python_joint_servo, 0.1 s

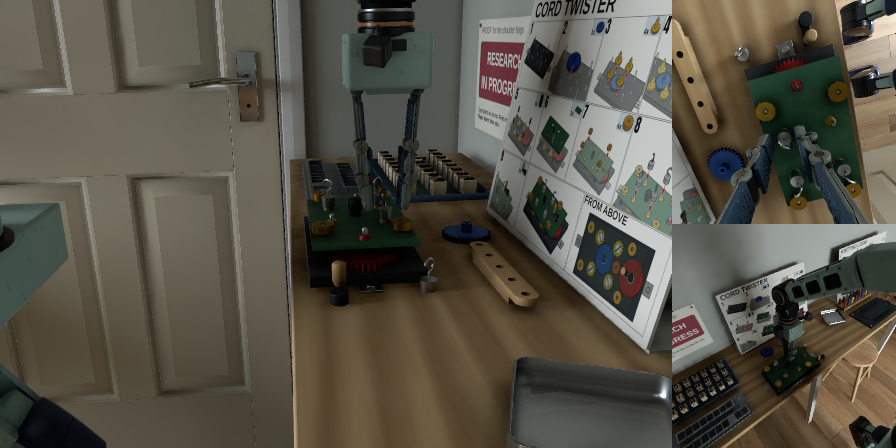R joints -10 24 0 99 1 57 100, 512 86 79, 0 1 -100, -100 0 0, 30. Torso joints 283. Base. Camera 401 -610 261, 7 95 -30, 100 -8 -2
arm.servo_j([-0.170, 0.418, 0.000, 1.734, 0.013, 0.988, 1.739])
arm.gripper.move(0.030)
torso.move(0.283)
base.move(0.000, 0.000, 0.000)

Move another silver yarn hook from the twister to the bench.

arm.servo_j([-0.170, 0.430, -0.001, 1.748, 0.014, 0.960, 1.737])
